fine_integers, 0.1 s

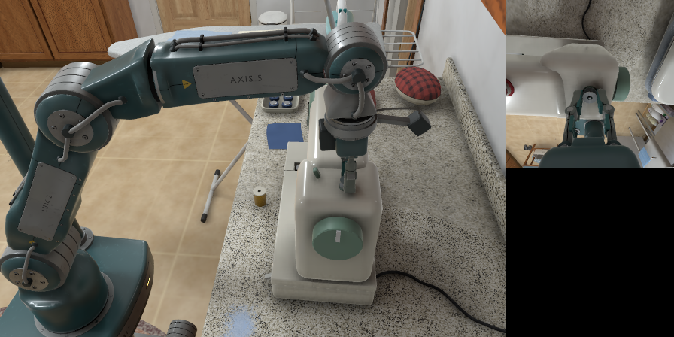R 571 83 287, 4 1 -100, 14 -99 0, 20. Camera 543 -401 736, -18 73 -66, 98 17 -8
57058,8333,28660,-31269,-2241,-632,1983

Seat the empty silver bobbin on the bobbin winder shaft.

57115,8366,28500,-31266,-2378,-616,3593
